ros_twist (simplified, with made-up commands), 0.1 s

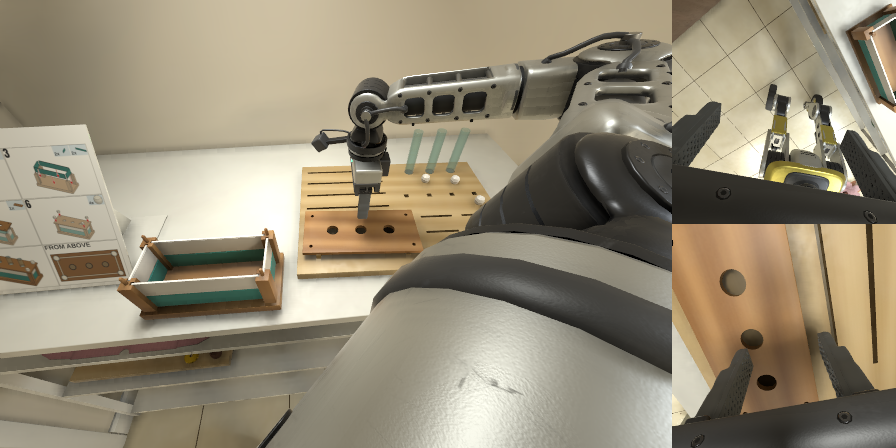R 322 -409 942, 0 0 -100, 67 -74 0, 61. L 365 171 1254, 0 0 -100, 0 -100 0, 110. Base. Head -49 48. Camera 91 -60 1333, 44 -51 -74, -76 -65 0

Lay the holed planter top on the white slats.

right_twist: {linear: {x: -0.004, y: 0.003, z: -0.024}, angular: {x: 0.00, y: 0.00, z: 0.00}}
right_gripper: {position: 0.061}
left_twist: {linear: {x: 0.000, y: 0.000, z: 0.000}, angular: {x: 0.00, y: 0.00, z: 0.00}}
left_gripper: {position: 0.110}
cmd_vel: {linear: {x: 0.000, y: 0.000}, angular: {z: 0.00}}
head: {pan: 0.00, tilt: 0.00}
